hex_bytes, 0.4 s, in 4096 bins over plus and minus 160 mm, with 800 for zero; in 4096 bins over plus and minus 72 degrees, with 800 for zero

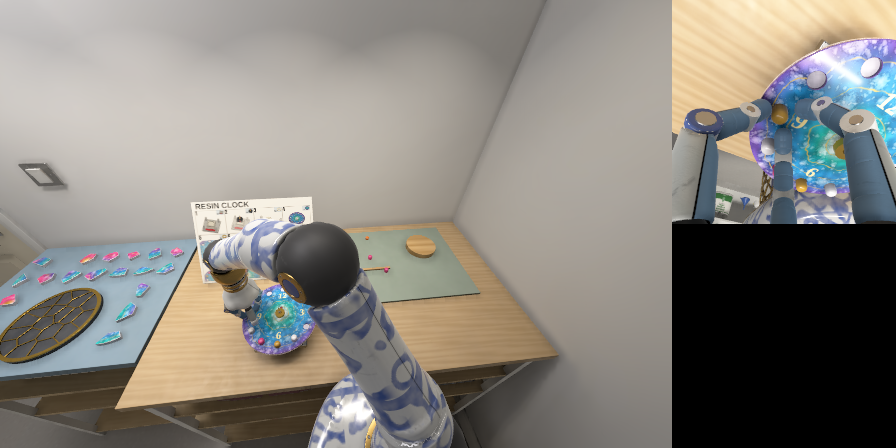R -248 619 337, 1 100 0, 99 -1 12, 25, tips 0 -22 146, 18 10 147, -18 9 147. Base. Camera 704, 0 64 77, 100 0 0

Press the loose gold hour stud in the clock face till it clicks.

80C7837706667FC7FFE5780083F8027BE7E48008437E6800800800800
